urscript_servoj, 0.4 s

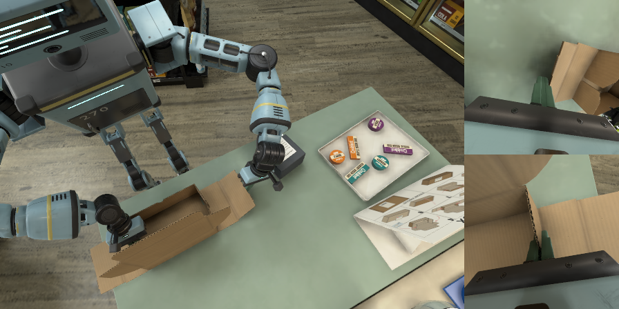R joints 123 25 -125 107 -129 59 -79, 547 -119 803, 49 -1 -87, -2 -100 0, 2. L joints 99 56 -88 87 -76 65 -157, 534 293 808, 0 -42 -91, -1 -91 42, 0. Torso joints 401. Base. Camera 833 140 1703, -44 17 -88, 48 88 -7
servoj([2.1537, 0.4313, -2.1777, 1.8642, -2.2516, 1.0225, -1.3704]) # right
rq_move(249) # right
servoj([1.7361, 0.9802, -1.5310, 1.5162, -1.3222, 1.1429, -2.7319]) # left
rq_move(255) # left
set_torso([0.401])
set_base([0.000, 0.000, 0.0000])

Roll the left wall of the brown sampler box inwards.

servoj([2.1442, 0.4322, -2.1817, 1.8621, -2.2667, 1.0160, -1.3630]) # right
rq_move(255) # right
servoj([1.7540, 0.9787, -1.4907, 1.5577, -1.2752, 1.1564, -2.6967]) # left
